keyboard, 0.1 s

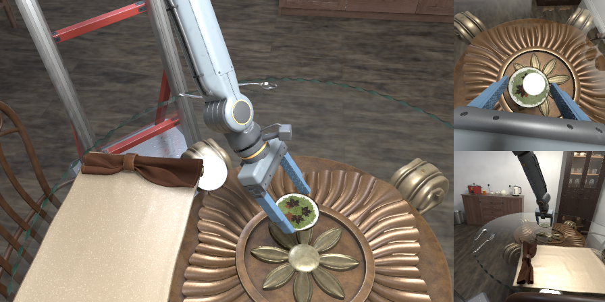R 121 781 563, 51 83 -23, -42 1 -91, 102. Camera 1603, -3 73 69, 100 4 0

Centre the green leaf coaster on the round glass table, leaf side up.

> a4 f9 s16 x6
